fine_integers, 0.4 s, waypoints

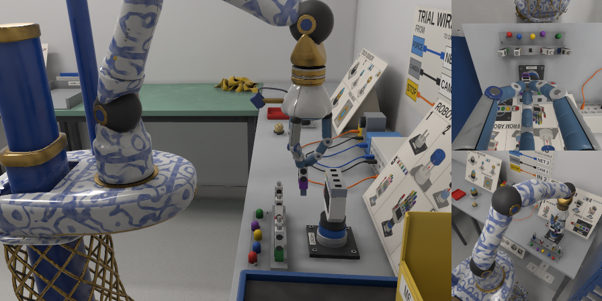R 477 -185 1007, -1 1 -100, 56 83 0, 6, tips 0 -11 147, 10 7 148, -9 6 147. Base. Camera 378 -903 1311, -7 93 -37, 100 6 -4
47702,-18477,100678,-9165,-29855,-148,605,0,-1064,14718,990,671,14820,-864,590,14659,0,0,0

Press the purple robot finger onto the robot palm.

53310,-19872,104710,-9165,-29703,-294,0,0,433,13942,-910,-557,13535,741,-434,13580,5,2,0
